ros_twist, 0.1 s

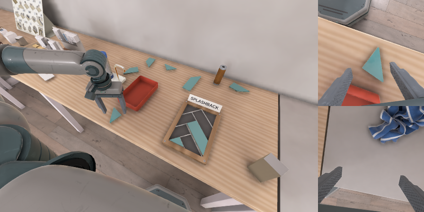R 446 -580 270, 0 0 -100, 0 -100 0, 128. L 386 379 50, 0 0 -100, -39 92 0, 84. Base. Head 24 52. Camera 122 30 578, 56 25 -79, 41 -91 0

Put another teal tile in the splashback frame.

right_twist: {linear: {x: 0.000, y: 0.000, z: 0.000}, angular: {x: 0.00, y: 0.00, z: 0.00}}
right_gripper: {position: 0.128}
left_twist: {linear: {x: 0.003, y: 0.003, z: -0.066}, angular: {x: 0.00, y: 0.00, z: 0.00}}
left_gripper: {position: 0.075}
cmd_vel: {linear: {x: 0.000, y: 0.000}, angular: {z: 0.00}}
head: {pan: 0.00, tilt: 0.00}
